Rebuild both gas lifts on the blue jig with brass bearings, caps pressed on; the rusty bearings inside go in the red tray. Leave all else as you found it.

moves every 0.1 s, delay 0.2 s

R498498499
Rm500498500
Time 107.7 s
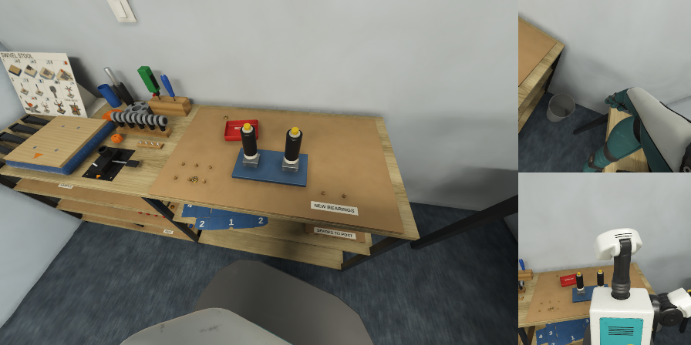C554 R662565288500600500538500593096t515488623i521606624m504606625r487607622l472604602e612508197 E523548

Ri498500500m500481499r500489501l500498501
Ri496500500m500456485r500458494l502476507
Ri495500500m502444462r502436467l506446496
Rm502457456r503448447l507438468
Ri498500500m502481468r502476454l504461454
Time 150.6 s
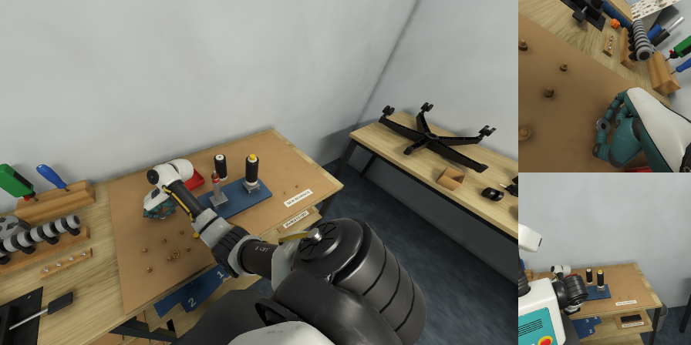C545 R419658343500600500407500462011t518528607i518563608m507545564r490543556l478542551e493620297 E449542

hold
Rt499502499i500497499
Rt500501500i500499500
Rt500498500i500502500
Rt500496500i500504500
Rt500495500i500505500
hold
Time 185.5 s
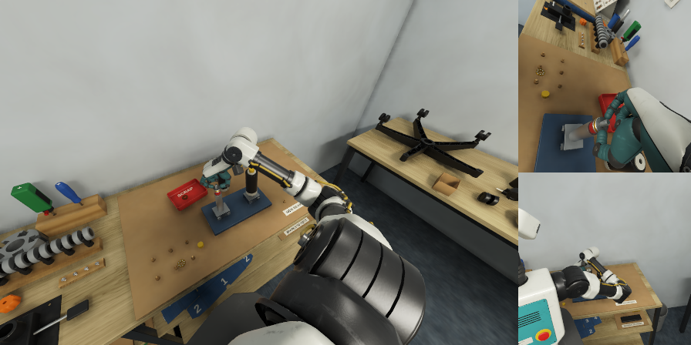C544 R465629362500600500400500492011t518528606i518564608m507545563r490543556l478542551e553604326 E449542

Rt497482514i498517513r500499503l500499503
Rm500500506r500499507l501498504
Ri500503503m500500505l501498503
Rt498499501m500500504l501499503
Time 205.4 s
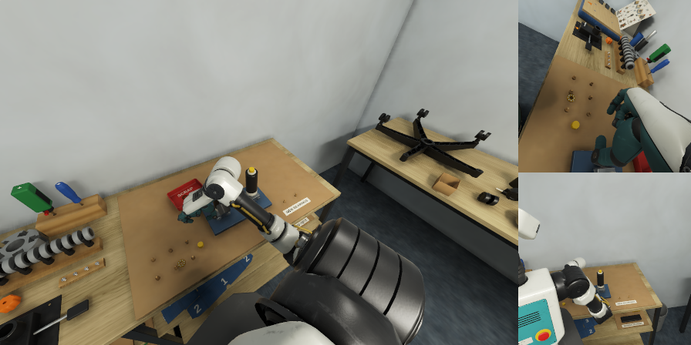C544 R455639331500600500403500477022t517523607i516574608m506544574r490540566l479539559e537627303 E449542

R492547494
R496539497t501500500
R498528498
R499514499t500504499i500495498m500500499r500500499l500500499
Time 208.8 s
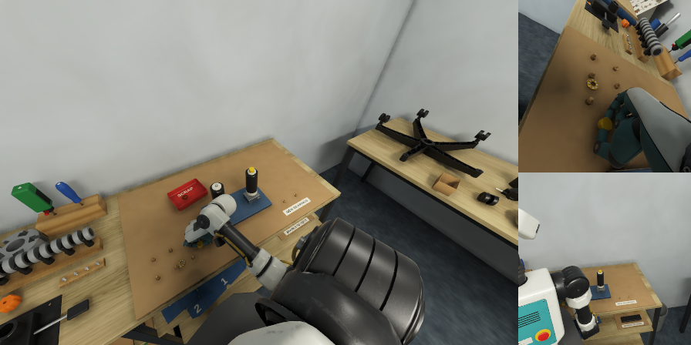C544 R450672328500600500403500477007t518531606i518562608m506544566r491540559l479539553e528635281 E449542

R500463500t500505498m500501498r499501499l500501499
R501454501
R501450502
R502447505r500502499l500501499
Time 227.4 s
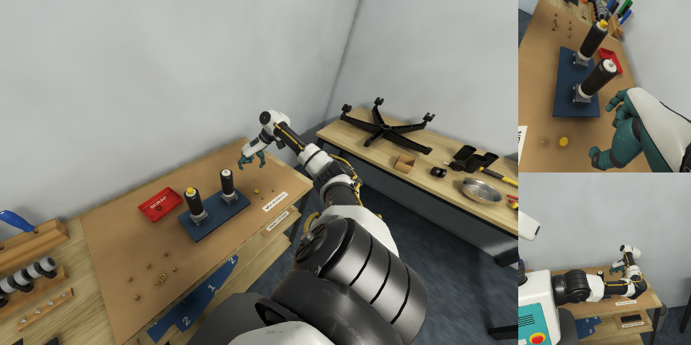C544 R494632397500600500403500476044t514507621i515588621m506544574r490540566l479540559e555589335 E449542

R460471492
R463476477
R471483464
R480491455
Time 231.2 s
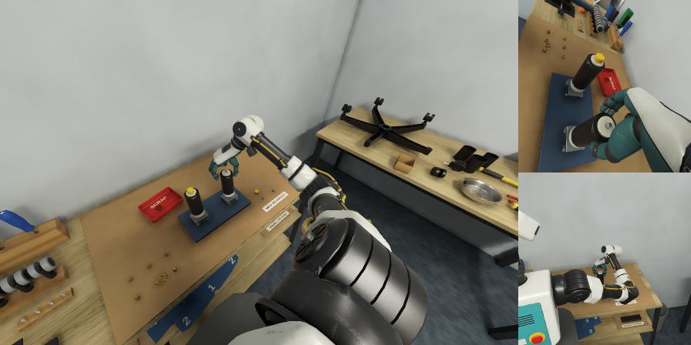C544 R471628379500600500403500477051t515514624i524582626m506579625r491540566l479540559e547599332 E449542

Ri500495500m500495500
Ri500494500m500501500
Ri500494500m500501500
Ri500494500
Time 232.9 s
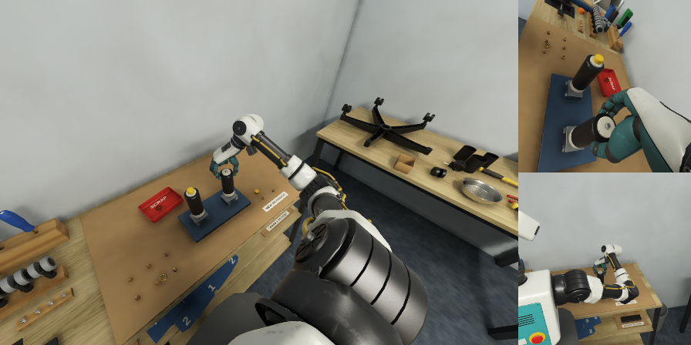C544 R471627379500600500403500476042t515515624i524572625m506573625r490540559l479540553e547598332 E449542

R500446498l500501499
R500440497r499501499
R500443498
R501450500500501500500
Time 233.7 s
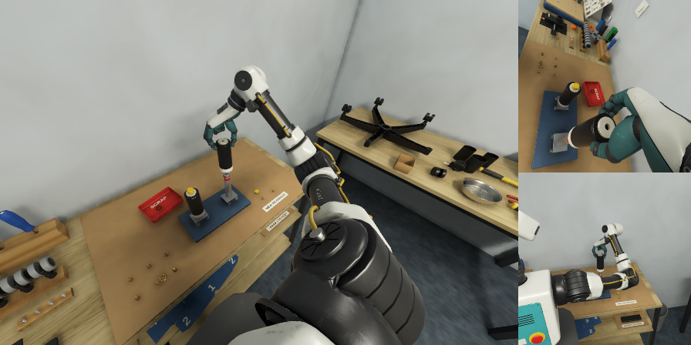C544 R472591380500600500402500478042t515515624i524572626m506573625r490542556l478542551e542585341 E449542

R517523538500509500500
R517533538501511500500
R515540534501513499500
R513545529501513499500
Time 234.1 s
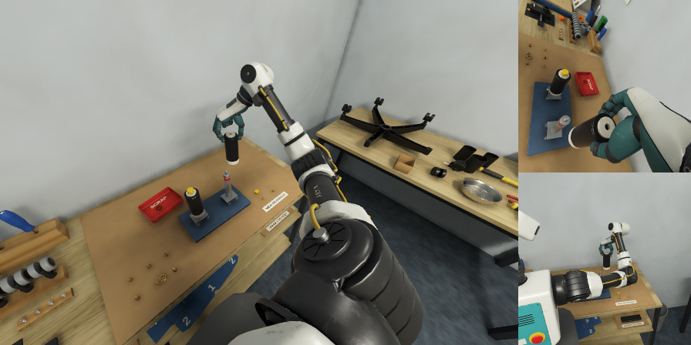C544 R477595394500600499401499487042t515515624i524572626m506573625r490543556l478542551e539584342 E449542

R510549522501513500500
R508551516501512500500
R506553511501511500500
R504552507501509500500
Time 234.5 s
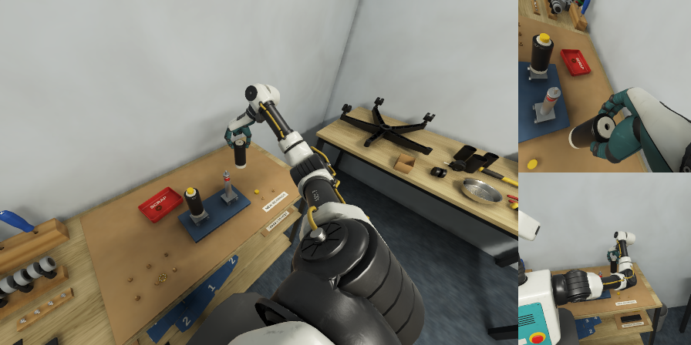C544 R482611406500600499400500503042t515515624i524572626m506573625r490543556l478542551e540588339 E449542

R502545503501507500500
R501534500
R500522498501502500500
R500513498
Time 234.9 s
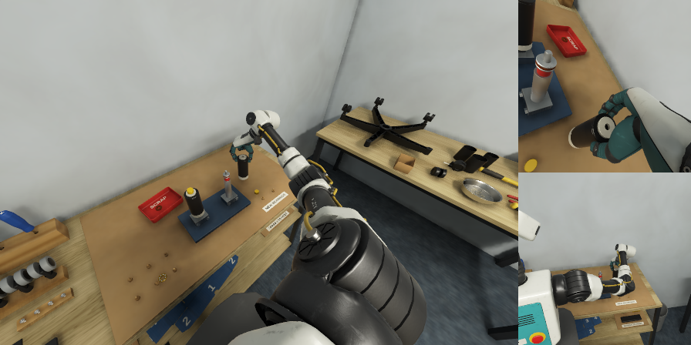C544 R484636411500600499402500519042t515515624i524572626m506573625r490543556l478542551e539595336 E449542

R500505498
R500500498
hold
hold
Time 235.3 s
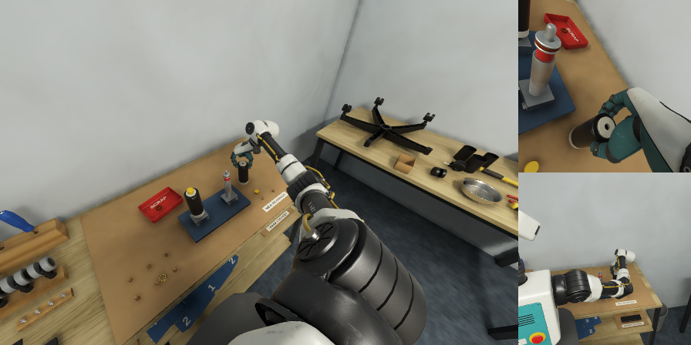C544 R484644411500600500402500521042t515515624i524572626m506573625r490543556l478542551e538598334 E449542

Rt500512499i499494499m500494499
Rt501500500i500499500m500499500
Rt500498500i500502500m500502500
Rt500496500i500504500m500504500
Rt500494500i500511500m500509500r500499502l500499501
Rm500508500r500496504l501498505
Rt501500500i500506500m500505500r500499505l500499503
Rr500499503l501499506
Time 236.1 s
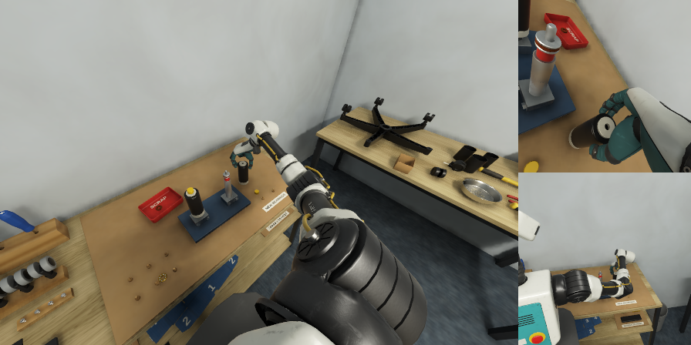C544 R484644411500600500402500521055t514509625i524579626m506580626r490543557l478541552e538598334 E449542

R500495498t500503500r500501504l500499504
R500490498
R501483498t500501500m501500500r500501503l500499502
R501475498r500500502
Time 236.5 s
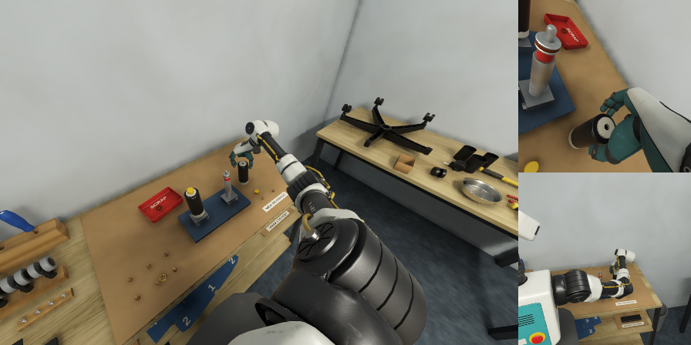C544 R484644411500600500402500521057t515511625i524583626m506583626r490541562l478540558e538598334 E449542

R500477498l501500501
R500486499r500499501
Rr500499501
hold
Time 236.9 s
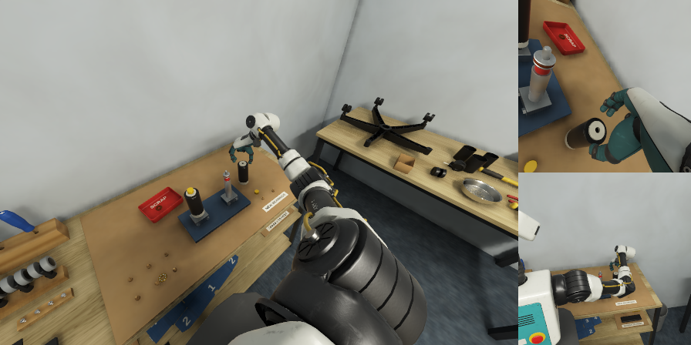C544 R484636411500600500402500521057t515511625i524583626m507583626r490541564l478539559e540596336 E449542

Rr500499501
Ri500501500m500499500
Rt500495501i498506501m499488496
Rt500486500i495515500m498470480
R500498498t500480499i494519498m499465461
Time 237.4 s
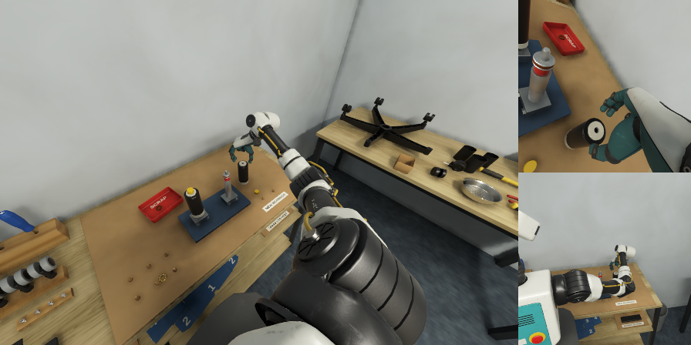C544 R484636411500600500402500521057t515511625i524583626m507582625r490540566l479539559e540595336 E449542

Rt500482498i493516497m501475456
Rm501490470
hold
Rm500499495
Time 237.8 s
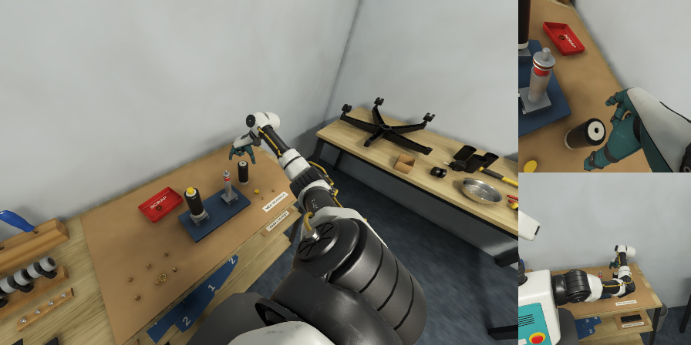C544 R484636411500600500402500521069t515490624i517605624m506545583r490540566l479539559e540595336 E449542

hold
R498493492500502500500t500511501i500488502
R493484482500505500500
R489475471501509500500t500513501i500487501
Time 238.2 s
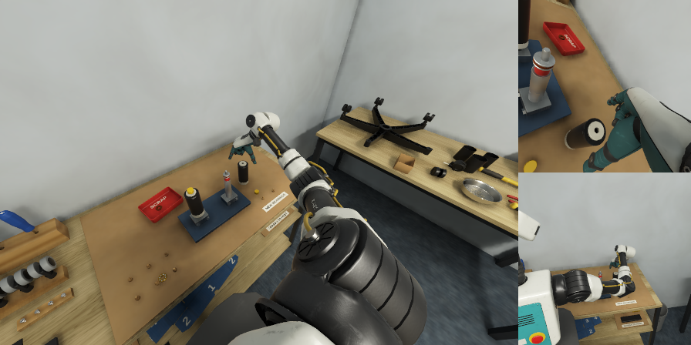C544 R484635411500600500402500521071t515488623i515606624m506543574r490540566l479539559e540595336 E449542

R486470463500514500500t500510496i500489492
R484470460500517500500t500511489i500489488
R483470460499518500500t501513483i501489483
R483473461499517501500i501490489
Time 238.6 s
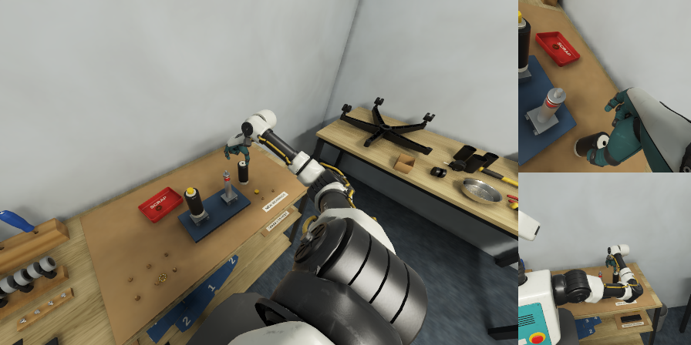C544 R480627401500600501406500534048t515503624i515589625m506543574r490540566l479539559e552595333 E449542

R483478462499515501500t501512491i501490494
R487493469500511500500t499502499i499500501
R491513480500507500500t500507498i501496498m500500498r500501498l500500499
R496525490499504500500t501503499i501496499m500501500r500501500l500500501
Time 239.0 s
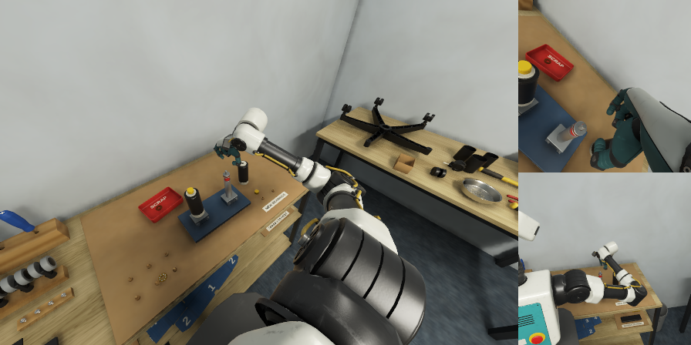C544 R474617385500600501417500555027t516517608i516575608m506543574r490540566l479539559e558594331 E449542

R498527496m500500501r500500501l500500501
R500521499l500500501
R500514499t500501500
R500507499
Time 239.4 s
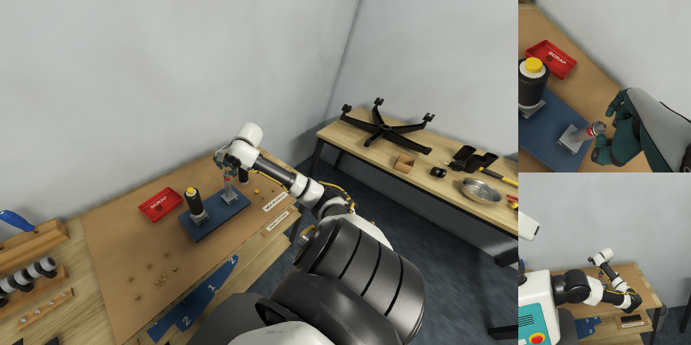C544 R472625380500600500421500561019t517523606i517570607m506544574r490541566l479539560e555604325 E449542

R499502499t500503499i501495498m500500498r500500498l500500498
Rt499500500i499500500m500500499r500500499l500500499
Rt500500501
Rt500500501i499503501m500500501r500500501
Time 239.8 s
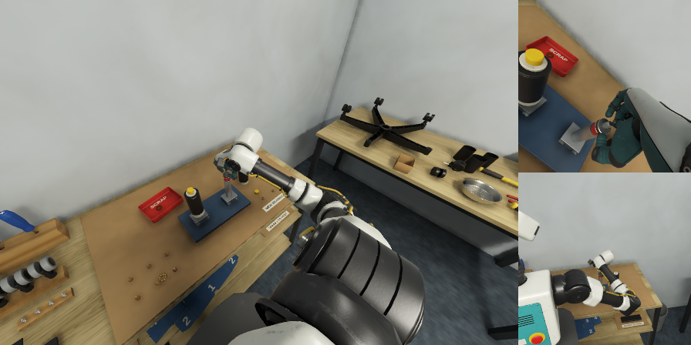C544 R471629380500600500421500561016t517524606i518567607m506543574r490540566l478539559e554606323 E449542

R500498499t501504500i501496500
Rt501505499
R500498499t501505500
Rt500503500i500495500
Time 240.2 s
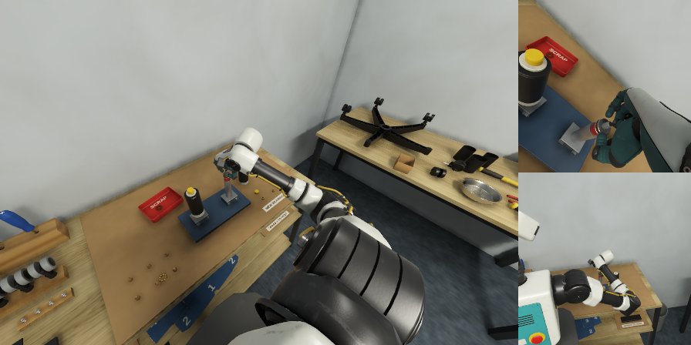C544 R472629380500600500421500561014t517526606i517567607m506543574r490540566l478539559e554606323 E449542

Rt499498500i499500500
Rt500500499i500498499m500500499r500500499
Rt500502498i501496498m500500497r500500497l501500497
Rt501504499i501495499
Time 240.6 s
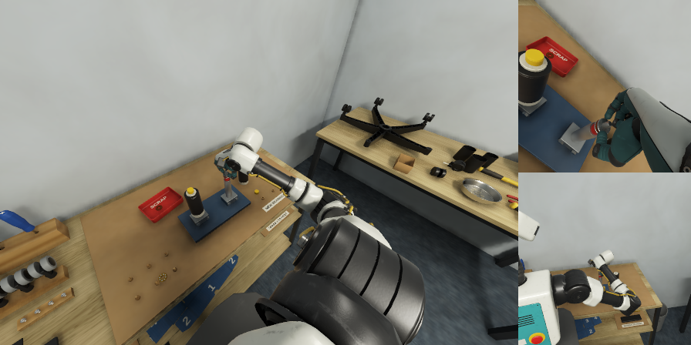C544 R472629380500600500421500561012t517527607i517565608m506543574r490540566l478539559e555606323 E449542

Rt500504499m500500497r500500497
Rm500500497r500500497l501501498
R500498499m500500497r500500497l501501498
R500497499m500500497r500500497l500500498
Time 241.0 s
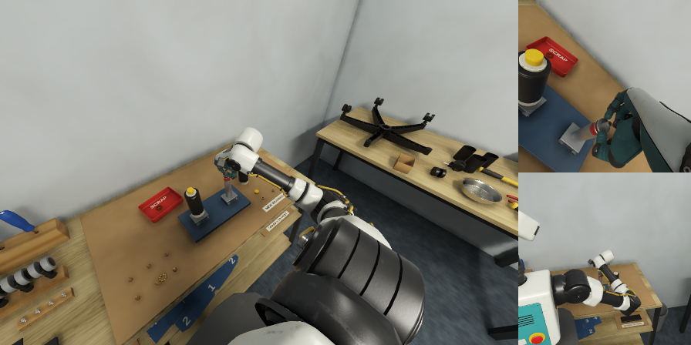C544 R472629380500600500421500561011t518528607i518564608m506543571r490540563l479539556e555606323 E449542

R500493499i501495497m500500497r500500497l500500498
R499489499
R499484499m500500497r500501498l500501498
R500481499
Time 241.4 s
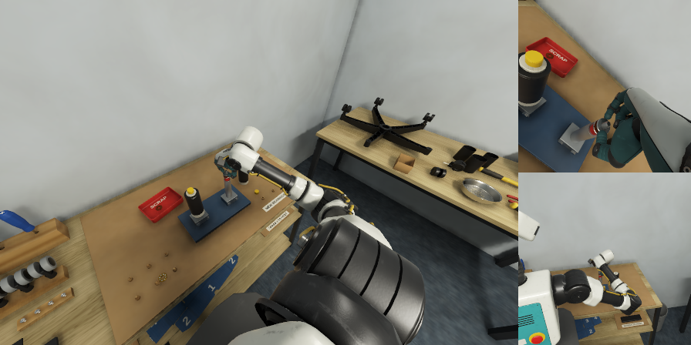C544 R472628380500600500421500561011t518528607i518564608m506543567r490540559l479540554e555605324 E449542

R501477503
R502473511500501500500m500501499r499501499l500501499
R507476523
R513483538500502500500
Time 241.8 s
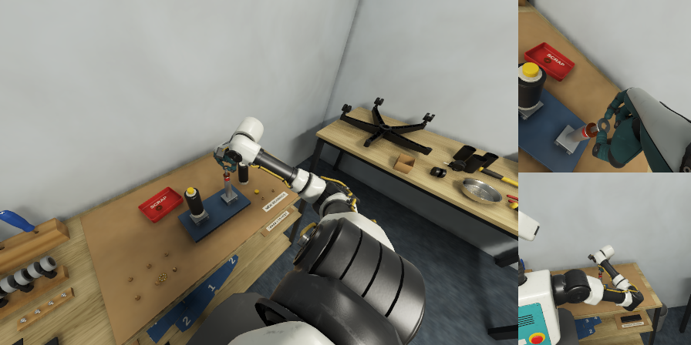C544 R472620381500600500421500561011t518528607i518564608m506543564r491541558l479541552e556601327 E449542

R520493548501503500500r500502499
R525502549501503500500
R530510545500503500500
R534517539500503500500
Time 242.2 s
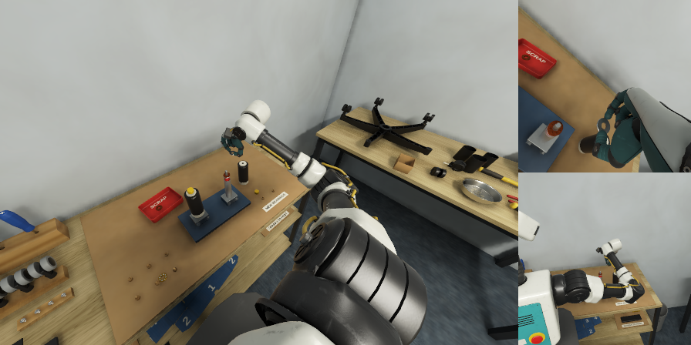C544 R477614395500600500423500563011t518528607i518564608m506544564r490542557l478542551e554594332 E449542

R534526532501503500500
R532535526501503500500
R527543519501503500500
R521549513501503500500
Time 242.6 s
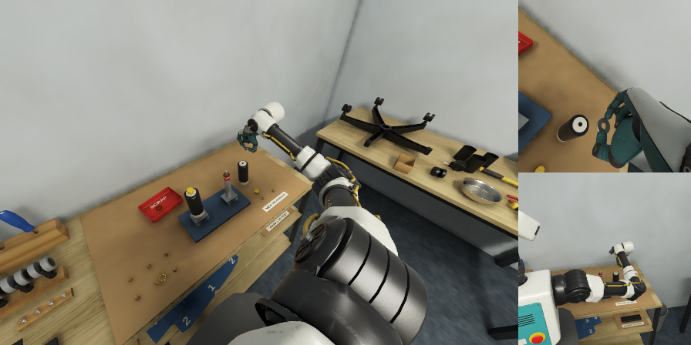C544 R492624414500600500426500567011t518528607i518564608m506544564r490543556l478542551e555591334 E449542

R516551509501503499500
R512554506501503499500
R508554503501503500500
R505553501
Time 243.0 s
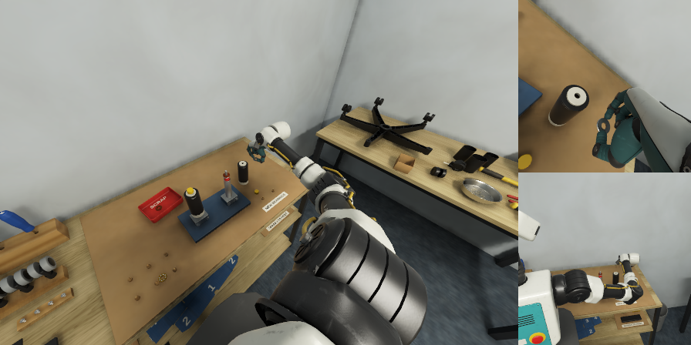C544 R501646421500600500429500570011t518528607i518564608m506544564r490543556l478542551e552596332 E449542

R502546500501502500500
R501533500
R500521499
R500512498
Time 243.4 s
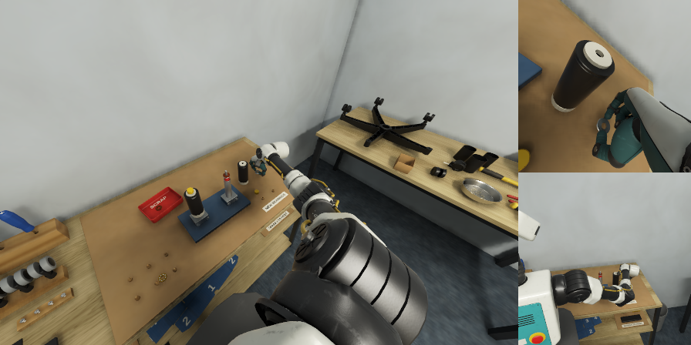C544 R503668422500600500431500572011t518528607i518564608m506544564r490543556l478542551e543604329 E449542

R500506498
R501501498
hold
R500498498
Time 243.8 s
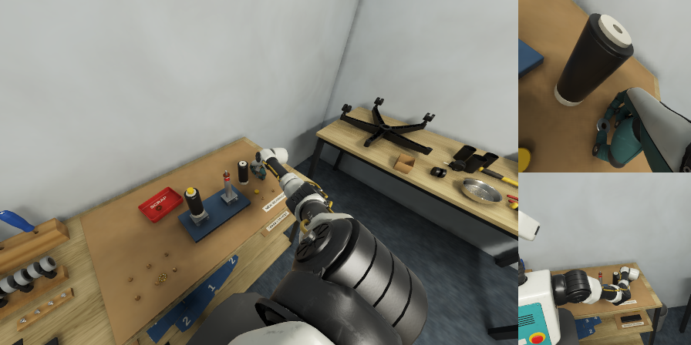C544 R503673422500600501431500572011t518528607i518564608m506544564r490543556l478542551e538605329 E449542

hold
hold
Rt499502499i500498499
Rt501500500i500499500
Rt500498500i500502500
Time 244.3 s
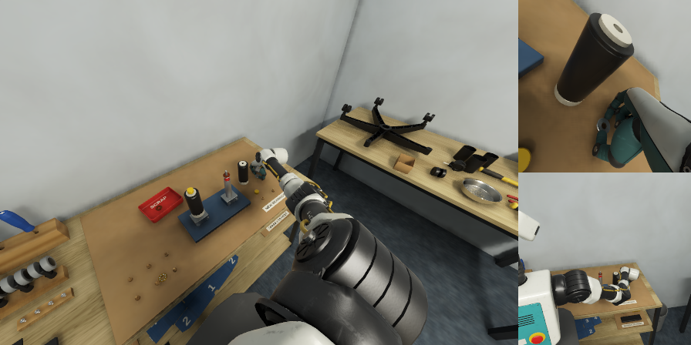C544 R503673422500600501431500572011t518528607i518564608m506544564r490543556l478542551e538605329 E449542

Rt500495501i500504500
Rt499496500
Ri499503500m500499504r500499502l500499501
hold
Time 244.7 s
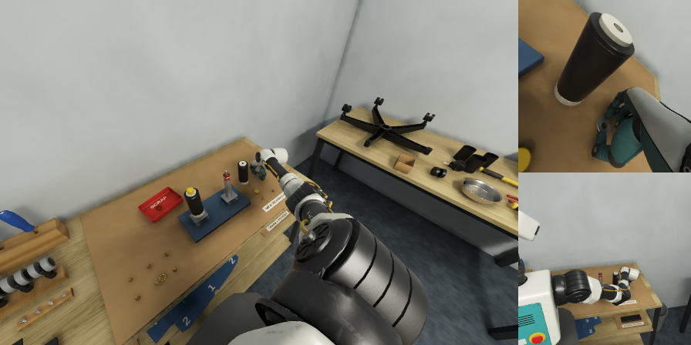C544 R503673422500600500431500572013t518527607i518565608m506544564r490543556l478542551e538605329 E449542

Rm500499505r500500503l500499503
R500495498m500500504r500500503l500500503
R500492498r500500503l500500503
R500486498m500500503l500500503
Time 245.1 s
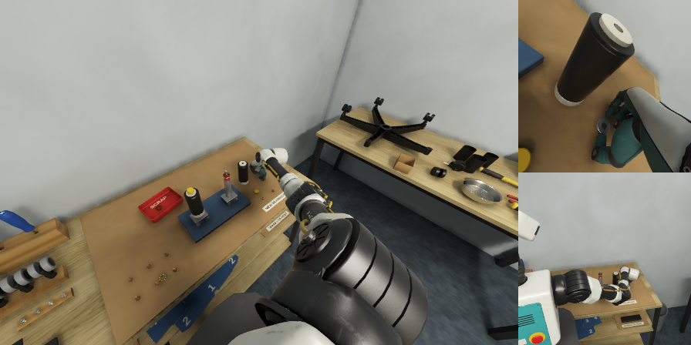C544 R503673422500600500431500572017t517524607i517569608m506543568r490542558l478540553e538605329 E449542

R501478498m500500503r500500502
R500466498r500500502
R498454497m500500502l500500502
R495445496r500500502
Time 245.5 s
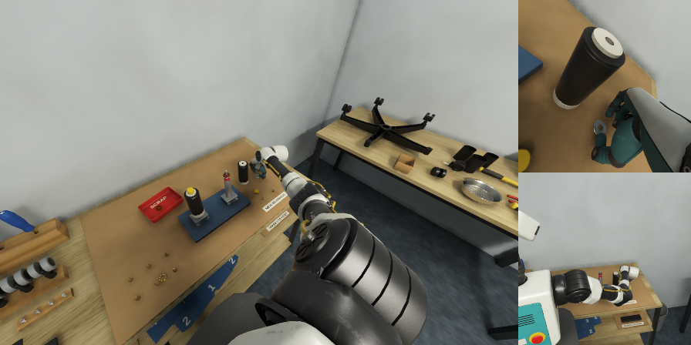C544 R503669422500600501431499572017t517524607i517569608m506543572r490542562l478540556e541605329 E449542

R493442494l501500501
R490443492499500500500
R485445489r500499501l501499501
R479448484
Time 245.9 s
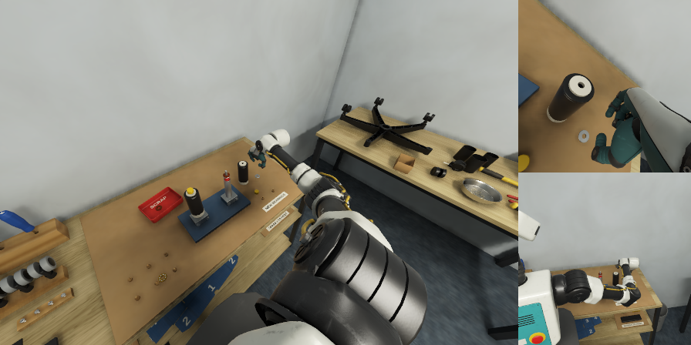C544 R501648421500600501431499572017t517524607i517569608m506543574r490542564l478540558e551599330 E449542

R473454479
R469462472r500499501
R466471466
R466478459
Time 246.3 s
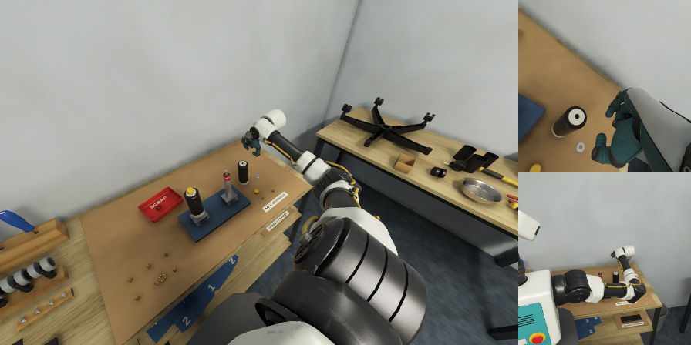C544 R493627415500600500431500572017t517524607i517569608m506543574r490541565l479539559e555593333 E449542

R469482455
R474486451
R478491449
R485502456
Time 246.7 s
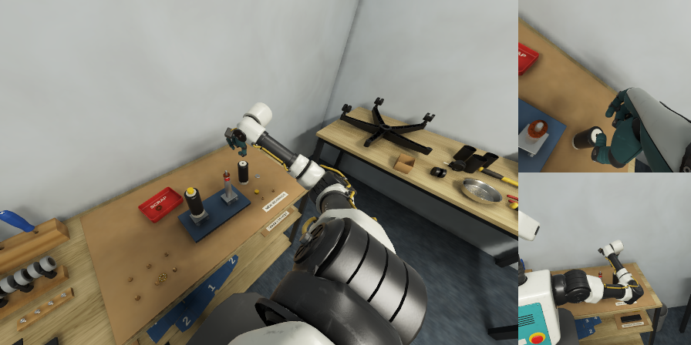C544 R479617399500600501431500573017t517524607i517569608m506543574r490540566l479539559e553596331 E449542

R491518469
R496529484
R498531494
R499526499
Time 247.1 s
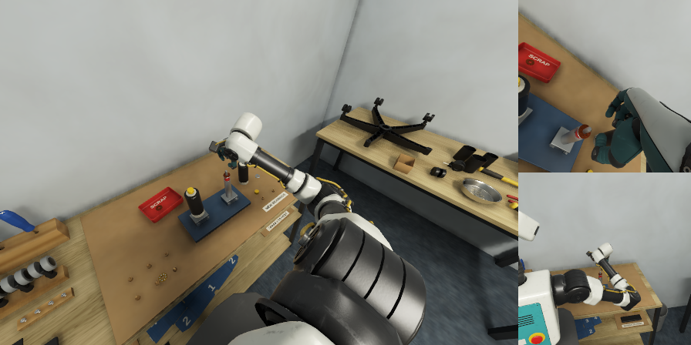C544 R473617382500600501431499573017t517524607i517569608m506543574r490540566l479539559e552604326 E449542

R499517499
R499508499
hold
hold
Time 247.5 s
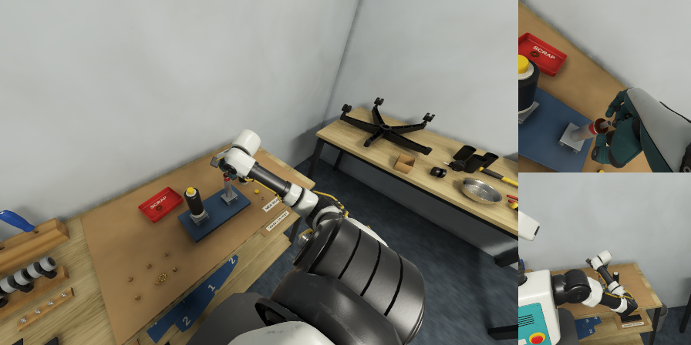C544 R472629380500600500431500572017t517524607i517569608m506543574r490540566l479539559e551610321 E449542

hold
Rt500505500i501495500
hold
Ri501495500
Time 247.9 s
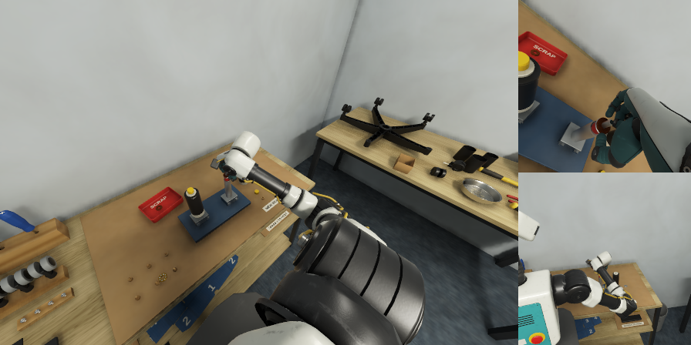C544 R472630380500600500431500572017t517524607i517569608m506543574r490540566l479539559e551611320 E449542

Rt500498499i500499499
R500499499t500501499i500497499
Rt500504498i500495498m500500497r500500497l500500498
Rt500506498i501494497l501500497
Rt500504499i501496498m500500497r500500497
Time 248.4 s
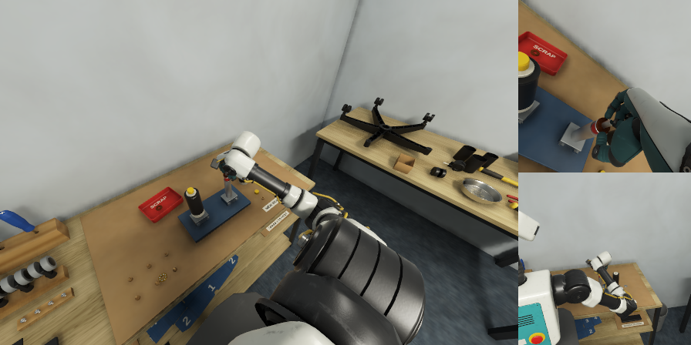C544 R472630380500600500431500572013t517526607i518565608m506543574r490540566l479539559e551611320 E449542

Rt500503499m500500497r500500497l501501498
Rt500502499i500497499m500500497r500500497l500500498
Rm500500497l500500498
Rm500501498r500501498l500501498
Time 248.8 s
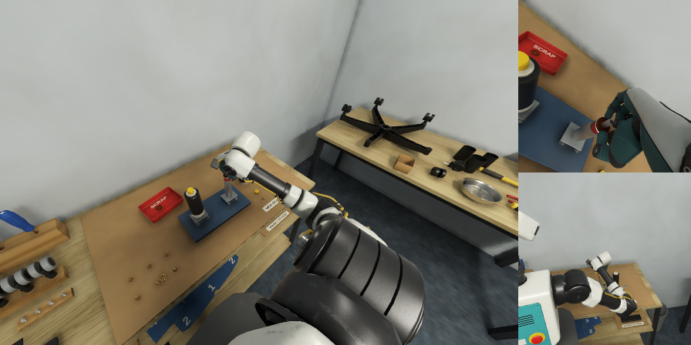C544 R472630380500600500431500572011t517528606i518565607m506543570r490540562l479540556e551611320 E449542

hold
hold
R499498499
R499495499
R499491499
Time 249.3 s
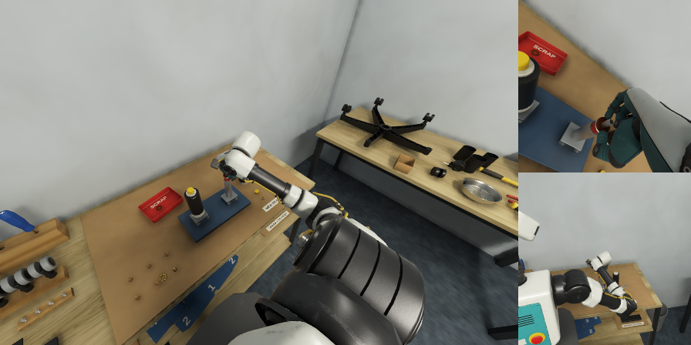C544 R472630380500600500431500572011t517528606i518565607m506544567r490541559l479541554e551611320 E449542

R499487499
R500482498
R500477498
R500476502500504500500
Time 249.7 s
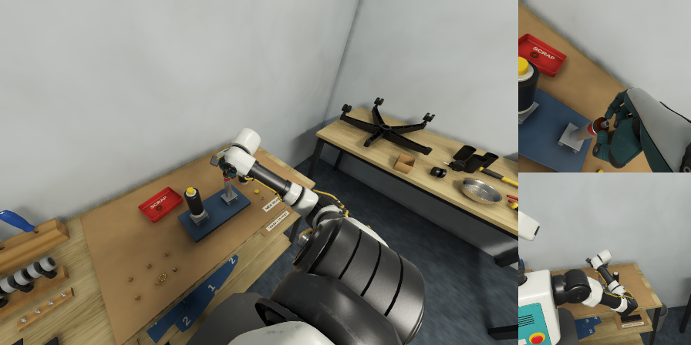C544 R472627380500600500431500573011t517528606i518565608m506544567r490541559l479541554e551609321 E449542

R502477509500510500500
R504483515500516500500
R506489519500519500500
R507495521500518500500i501496498
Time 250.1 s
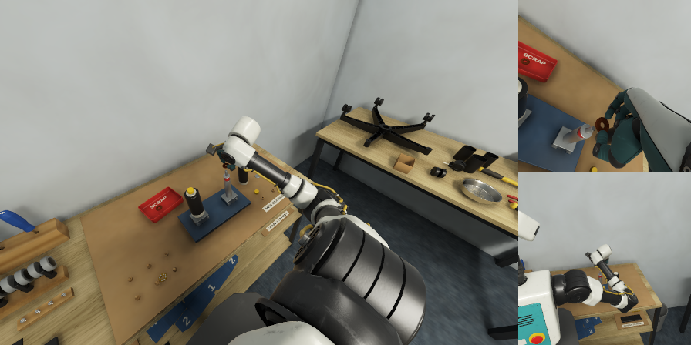C544 R473619382500600500436500577011t517528606i517565608m506544567r490541559l479541554e550606325 E449542

R507496521501516500500i501496499
R505497515501511499500t500502499m500500499
R502498506
Rt500501499
